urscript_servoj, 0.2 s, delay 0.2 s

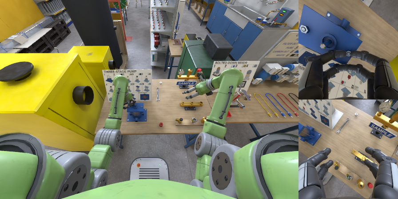R joints 24 -26 96 49 72 -128 87, 532 -281 289, 41 28 -87, 57 -82 0, 86, tips 19 -51 147, 18 51 147, -18 51 147, -18 -50 147. L joints -4 -8 64 54 55 -142 0, 514 165 141, -1 0 -100, -50 86 0, 8, tips 19 12 130, 18 -12 131, -18 -5 129, -18 5 128. Torso joints 831. Base. Head 0 55. Camera 106 -1 807, 57 0 -82, 0 -100 0
servoj([0.4184, -0.4467, 1.6837, 0.8630, 1.2497, -2.2355, 1.5105]) # right
rq_move(82) # right
set_thumb([0.019, -0.051, 0.147]) # right
set_index([0.018, 0.051, 0.147]) # right
set_middle([-0.018, 0.051, 0.147]) # right
set_ring([-0.018, -0.050, 0.147]) # right
servoj([-0.0734, -0.1456, 1.1120, 0.9467, 0.9684, -2.4749, -0.0021]) # left
rq_move(239) # left
set_thumb([0.019, 0.012, 0.130]) # left
set_index([0.018, -0.012, 0.131]) # left
set_middle([-0.018, -0.005, 0.129]) # left
set_ring([-0.018, 0.005, 0.128]) # left
set_torso([0.831])
set_base([0.000, 0.000, 0.0000])
set_head([0.0005, 0.9587])

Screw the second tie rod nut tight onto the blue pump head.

rq_move(81) # right
set_ring([-0.018, -0.051, 0.147]) # right
servoj([-0.0736, -0.1463, 1.1133, 0.9469, 0.9694, -2.4749, -0.0010]) # left
rq_move(233) # left
set_thumb([0.019, 0.014, 0.130]) # left
set_index([0.018, -0.014, 0.131]) # left
set_middle([-0.018, -0.007, 0.129]) # left
set_ring([-0.018, 0.007, 0.128]) # left
set_base([0.000, 0.000, -0.0004])
